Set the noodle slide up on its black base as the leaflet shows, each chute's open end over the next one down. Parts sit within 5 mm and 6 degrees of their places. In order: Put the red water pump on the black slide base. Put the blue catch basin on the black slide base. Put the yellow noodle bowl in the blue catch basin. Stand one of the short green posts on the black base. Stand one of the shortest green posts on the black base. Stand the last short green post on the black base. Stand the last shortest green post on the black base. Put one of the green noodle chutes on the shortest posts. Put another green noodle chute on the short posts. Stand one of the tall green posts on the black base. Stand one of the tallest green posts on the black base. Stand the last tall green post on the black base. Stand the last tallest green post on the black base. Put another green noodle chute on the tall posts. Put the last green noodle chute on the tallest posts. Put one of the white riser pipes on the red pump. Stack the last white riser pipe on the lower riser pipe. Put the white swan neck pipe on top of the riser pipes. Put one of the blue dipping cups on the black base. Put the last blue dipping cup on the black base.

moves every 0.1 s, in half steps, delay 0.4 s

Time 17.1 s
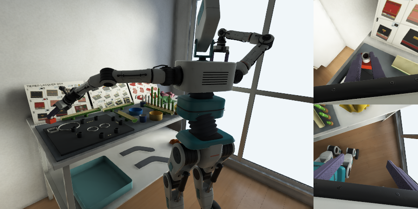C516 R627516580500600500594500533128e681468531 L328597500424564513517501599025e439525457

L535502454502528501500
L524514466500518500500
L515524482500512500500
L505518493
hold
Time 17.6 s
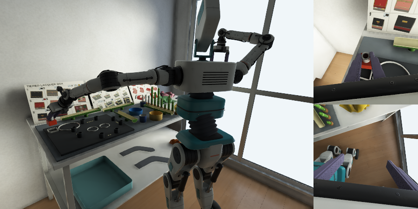C516 R627516580500600500594500533128e681468531 L338595487431564533543500590025e447526436

L501500498
hold
hold
L500504500498502499500
L500508500
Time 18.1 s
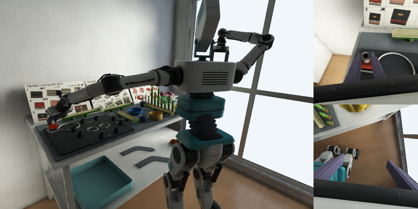C516 R627516580500600500594500533128e681468531 L341598483434564539550499587025e451529430

L499510502
L499510502
L500510500
L498510499
L500510500
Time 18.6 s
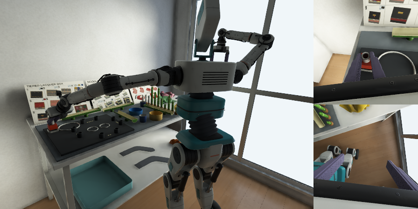C516 R627516580500600500594500533128e681468531 L341600483434565539551500586025e450530431

L500510500501500498500
L500510500
L500506500
L502504501
hold
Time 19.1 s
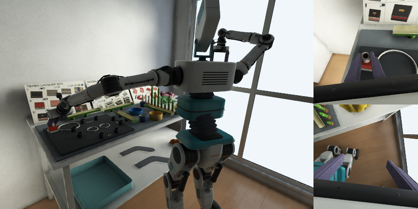C516 R627516580500600500594500533128e681468531 L341603483435565539551500586025e450531432

hold
L500504500499500497515
hold
hold
hold
hold
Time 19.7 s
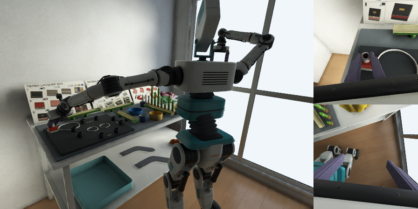C516 R627516580500600500594500533128e681468531 L340604483434565539551500586025e450531433

hold
hold
L500478500502500501540
L502458501500500500540
L509454510498500499540
L515458527499498497540
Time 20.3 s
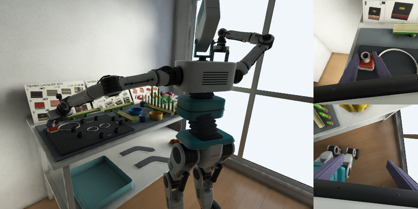C516 R627516580500600500594500533128e681468531 L341604483435565539551500586040e450531433

L529470552498494495540
L543484577497492492540e493474508
L552492587497490492540e490492515
L555494586497490492530
L557496584497490492500
